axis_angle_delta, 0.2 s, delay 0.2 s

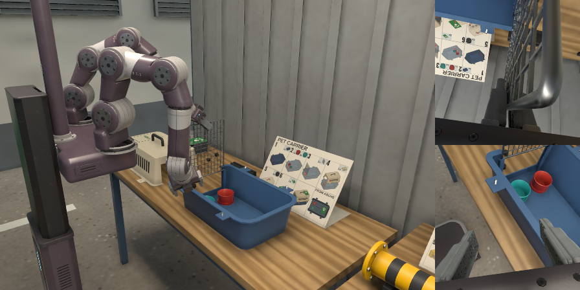R 288 -245 228, 47 53 -71, 88 -39 29, 88. L 539 -23 364, 74 0 -67, 0 100 0, 10. Base. Camera -287 -1182 780, 57 75 -33, 80 -61 0

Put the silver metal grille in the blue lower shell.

right position: 0.0 0.0 0.0
left position: -0.1 0.0 -1.4; gripper: 0.0
base: 0.0 0.0 0.0
